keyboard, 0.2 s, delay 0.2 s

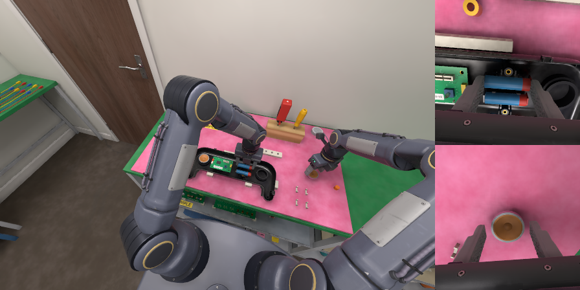R 435 660 356, 0 100 0, 97 0 24, 61. L 130 665 394, 0 100 0, 96 0 -29, 64. Base. Camera 716, 0 80 61, 100 0 0

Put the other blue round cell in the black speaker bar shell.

R> d1 f6 L> f5 x11
